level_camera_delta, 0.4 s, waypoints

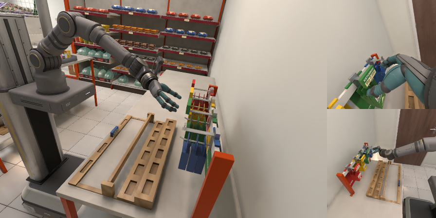R 70 226 470, 91 37 -21, -23 0 -97, 71, tips 13 -3 104, 18 80 106, 4 81 105. Base. Camera 1313, 5 48 87, 99 -11 0

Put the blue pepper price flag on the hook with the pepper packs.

R385588576500500500500t500500500i500500500m500500500
